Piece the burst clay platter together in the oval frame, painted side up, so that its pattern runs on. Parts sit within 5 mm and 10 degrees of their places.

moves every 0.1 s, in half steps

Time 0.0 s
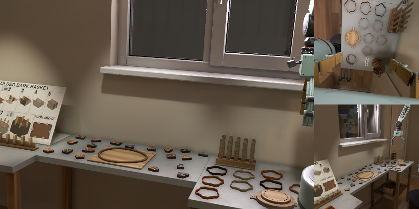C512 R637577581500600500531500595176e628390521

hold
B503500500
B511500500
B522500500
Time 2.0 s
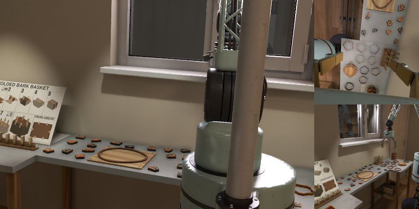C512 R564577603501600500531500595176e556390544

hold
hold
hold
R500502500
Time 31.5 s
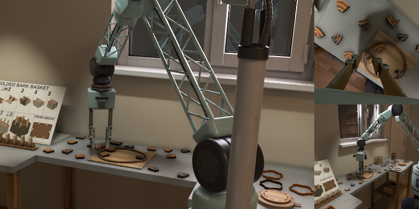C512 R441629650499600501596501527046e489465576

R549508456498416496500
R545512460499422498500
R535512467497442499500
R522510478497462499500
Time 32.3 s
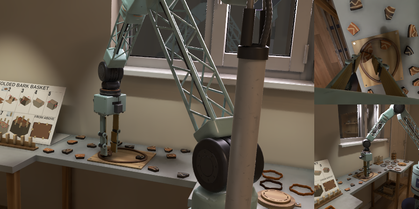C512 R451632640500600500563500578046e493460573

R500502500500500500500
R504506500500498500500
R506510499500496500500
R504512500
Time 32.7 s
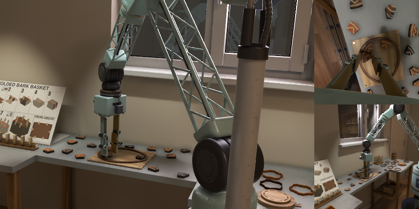C512 R452633640500600500562500578046e493461573

R500512500
R496510500500502500500
R495508498
R496506500500502500500
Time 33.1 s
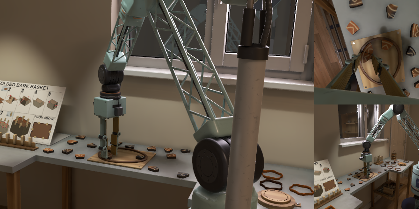C512 R451635640500600500562500578046e492462574

hold
hold
R499500498500500500510
R499500498500500500506
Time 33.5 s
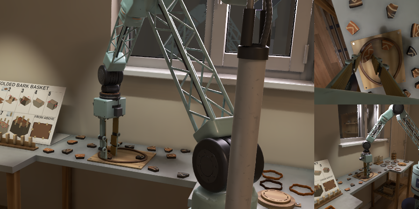C512 R451636640500600500563500578046e492462575

R500500500
hold
R500498500
R500490500
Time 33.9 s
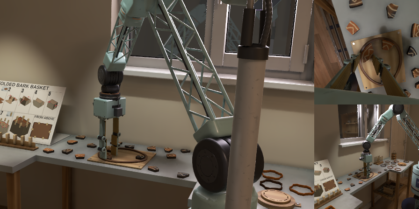C512 R451636640500600500563500578053e492462575

R496480500500496500500
R480470501500484500500
R455468504500466500500
R422478509500438500497
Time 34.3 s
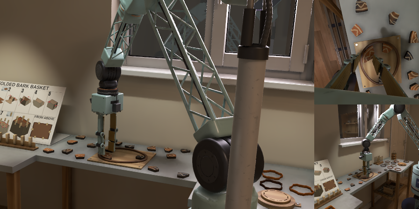C512 R447630640500600500553500585053e491460572

R398496510500418500500
R387514511500410500500
R394522510500414500500
R419522509501434502500
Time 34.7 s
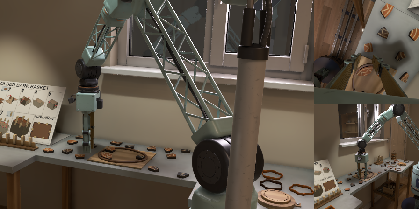C512 R426631643501600499496501600050e479468574

R449520505502458504500
R479510503502480504500
R492504502
hold
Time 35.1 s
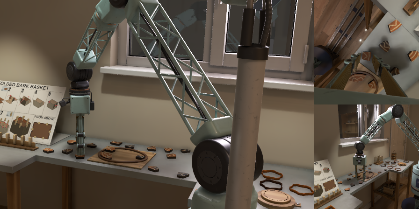C512 R419634643501600500476500597050e474472574

hold
R500510500
R500518500
R500524500
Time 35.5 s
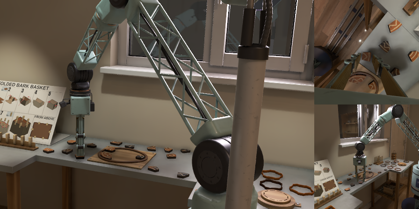C512 R419635643500600500477500597050e474472575

R500518500
R500512500
R500506500501500502484
hold
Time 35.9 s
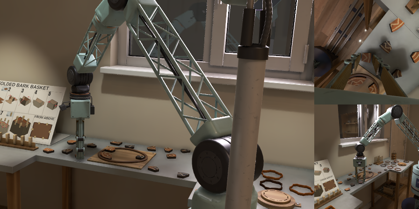C512 R419638643500600500477500597050e473473576

hold
hold
R500498500
R500490500
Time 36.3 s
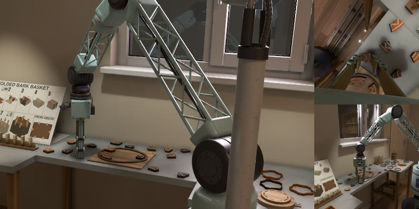C512 R419638643500600501477499597037e474473576

R503480501500498500500
R514464506500484500500
R529458514499468498500
R549466523497450499500
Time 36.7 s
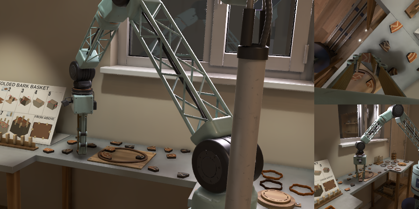C512 R422632645500600501466499594037e477470574

R563482529497436499500
R570494533500428500500
R570500534500426500500
R570506534501426497500
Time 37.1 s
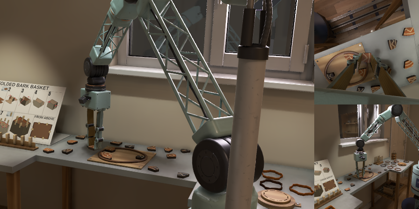C512 R434630650499600500430499572037e486467577

R562512530501434497500
R548512521501450497500
R529510513501470497500
R512504505502486499500
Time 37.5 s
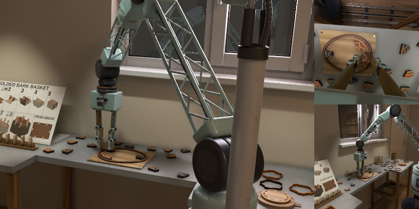C512 R446632656500600499406500535037e491468581

R501502502
hold
hold
R500498500
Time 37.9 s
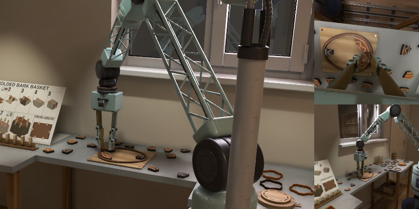C512 R446632656500600500406500533037e491468581

hold
R500498500
R500498500
hold
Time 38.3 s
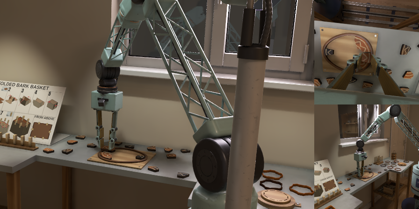C512 R446632656500600500406500533037e491467581

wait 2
R498504501500502500500
R497508499
R497508499500502500500
hold
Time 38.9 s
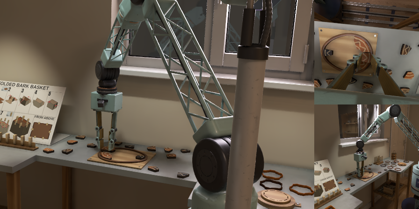C512 R446633656500600500406500534037e490468581

hold
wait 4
R500502500
hold
hold
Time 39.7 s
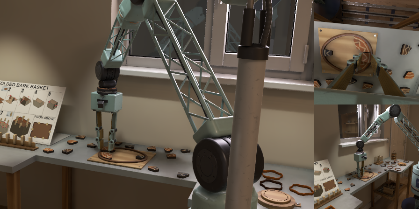C512 R446633656500600500406500535037e490468581

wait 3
R500504500
R500506500
R502506499500498500500
R504504498
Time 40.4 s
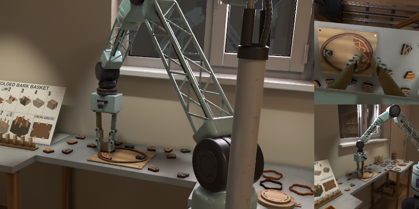C512 R446634656500600500406500534037e490469582

R503506501
R500508500
R500508500
R500504500500500500510
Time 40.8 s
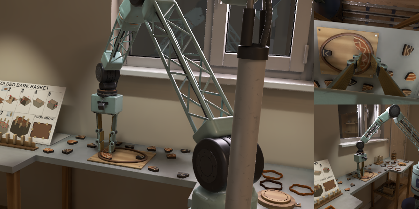C512 R446635656500600500406500534037e490469582

R500502500500500500506
hold
hold
R500498500
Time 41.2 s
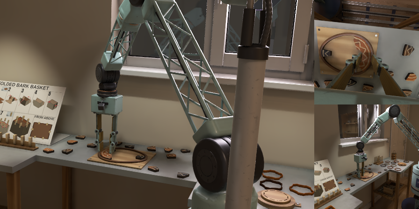C512 R446636656500600500406500534044e490469583

R500492500
R503482501500500500510
R515468508502496499500
R534460519506492499500
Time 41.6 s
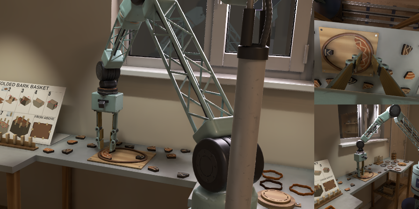C512 R447632656500600501406500533048e491467581

R563462533513486500500
R589472545518480500500
R604486553520478499500
R608494556521478497500
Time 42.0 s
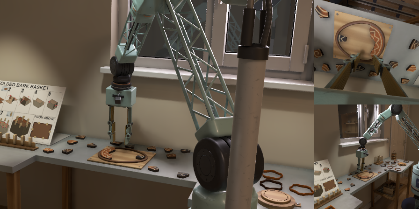C512 R463626665499599511402496520054e502461579

R608502556522476496500
R608510556524476495500
R605518555523478493500
R599526551521480492500
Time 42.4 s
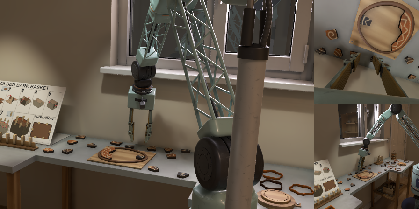C512 R483628675497597524400496505054e514458580

R578526540517484494500
R551522526513490494500
R524512513
hold
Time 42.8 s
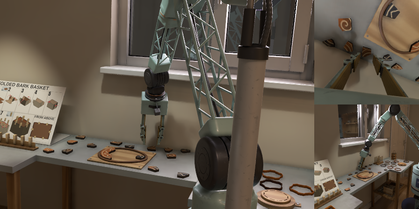C512 R497632682497594533400499494054e520460584

R500500500502500499500
hold
hold
R501512502
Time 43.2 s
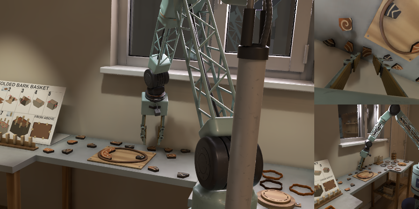C512 R497633682498594534400500494054e519460584

R501522502
R501528502
R500520500
R500514500
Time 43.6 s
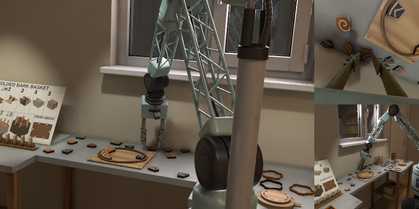C512 R497637682498594534400500494054e519462587

R500508500500500500483
hold
hold
hold
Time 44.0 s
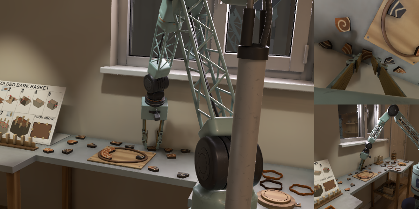C512 R498638682498594534400500494040e519463587

R500498500
R500490500
R499478498500502500500
R489462487497510499500
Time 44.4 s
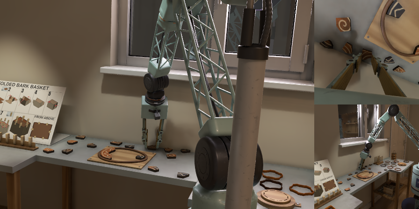C512 R497636682498594534400499495040e519461586

R477454476496522500500
R464460462494536501500
R456472452492546502500
R450484449491552500500
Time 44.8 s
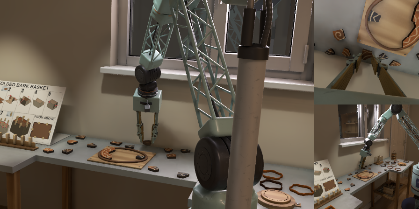C512 R491628675504595531402498518040e514457578

R448488443493554499500
R445494442493556499500
R443496439496558500500
R440502438497562499500
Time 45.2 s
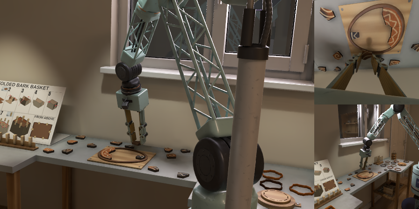C512 R481626665514596525414499551040e503457573

R440506434498564496500
R438514433499566494500
R437520431501566493500
R441524440504560494500
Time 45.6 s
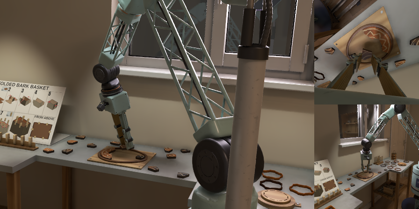C512 R469628651526595516445501584040e489461571

R455522453504546494500
R472520471501528497500
R489512487
hold
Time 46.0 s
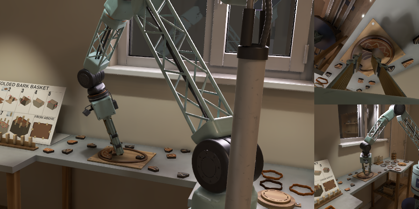C512 R461632643534594510471500596040e481465571

R502500499499500503500
hold
R500502500
R502506499
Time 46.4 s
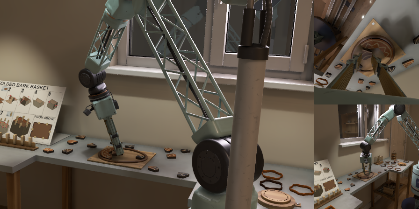C512 R461632643533594510472500596040e481465572

R502512499
R502514499
R500514500
R500512500
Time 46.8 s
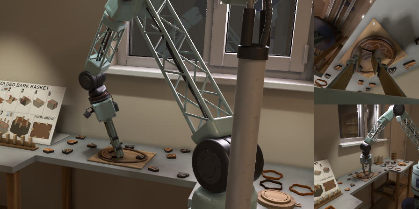C512 R461634643533594510472500596040e480466573

R498510501
hold
R500502500500500500510
R500500500500502500506
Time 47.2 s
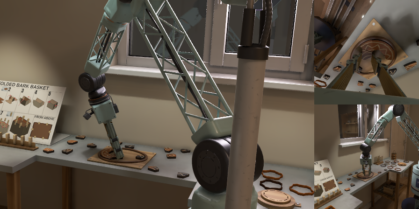C512 R461636643533594510472500596040e480467573

hold
R500500500500500500500
R500496500
R500488500
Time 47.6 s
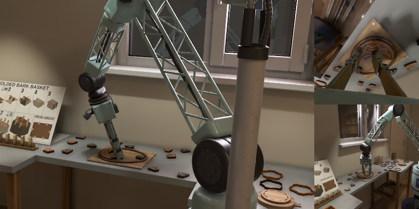C512 R461636643533594509472500596047e480467573

R506476495501502502500
R524464486502506504500
R550460471502512508500
R580466454503520514500
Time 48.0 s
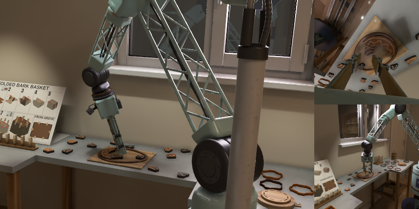C512 R464630641532594510475499597047e486461569

R602478441502528517500
R615486434501532520500
R617492434500532518500
R618498433499532516500
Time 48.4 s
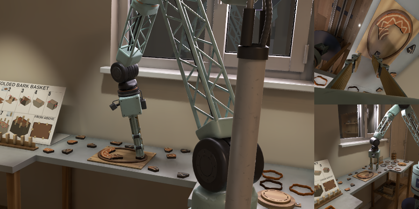C512 R488626627519598507497493600047e505448561

R616506432497532517500
R618514433495534516500
R614518433495532516500
R609524437495530513500
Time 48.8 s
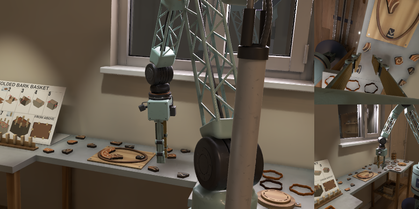C512 R512628613507600504520495598047e524441556

R597526443495528512500
R573524457495520507500
R543518474495512503500
R519510488
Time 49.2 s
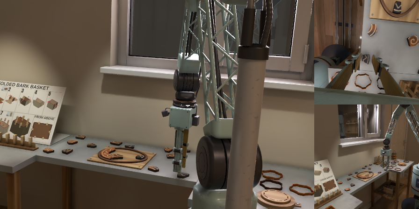C512 R527633603499600501535499594047e536440557

hold
R498500501498500496500
hold
hold
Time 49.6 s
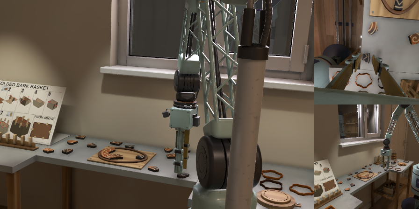C512 R528634603500600500536500593047e536440558

R501510502
R500520500
R500524500
R500518500
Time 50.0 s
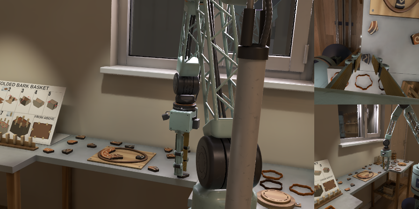C512 R528636603500600500536500593047e535442561

R500510500
R500504500500502500483
R500502500
hold
